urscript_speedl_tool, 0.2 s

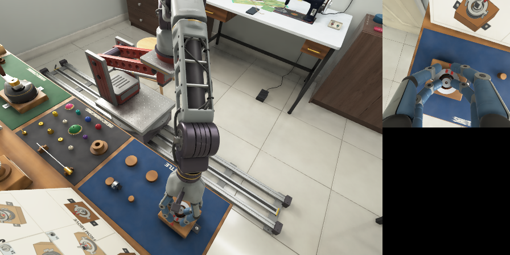R 19 577 162, -9 94 -34, -96 1 29, 16, tips 18 -16 147, 18 16 146, -18 16 146, -18 -16 146. Camera 1426, 7 77 63, 100 -9 0

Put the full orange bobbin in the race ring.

speedl(in_tool([0.000, 0.000, 0.000, 0.00, 0.00, 0.00]), a=5)
rq_move(222)
set_thumb([0.000, 0.000, 0.000])
set_index([0.000, 0.000, 0.000])
set_middle([0.000, 0.000, 0.000])
set_ring([0.000, -0.005, 0.004])
